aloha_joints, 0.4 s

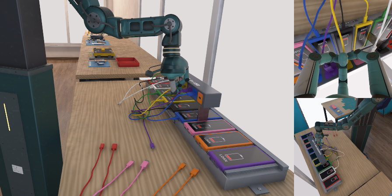R joints 90 34 62 -11 -90 -77, 131 -531 140, 48 -24 -85, 85 -11 51, 17, tips 0 -9 135, 16 9 141, 20 -12 117. Torso joints 823. Base. Camera -693 -624 412, 90 25 -36, 28 -96 4
[1.565, 0.599, 1.086, -0.187, -1.574, -1.345, 0.12, 0.000, -0.009, 0.135, 0.016, 0.009, 0.141, 0.020, -0.012, 0.117, 0.823, 0.000, 0.000, 0.000]

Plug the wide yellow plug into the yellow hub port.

[1.555, 0.621, 1.061, -0.188, -1.540, -1.352, 0.14, 0.000, 0.012, 0.116, -0.019, -0.011, 0.100, 0.020, -0.012, 0.117, 0.824, 0.000, 0.000, 0.000]
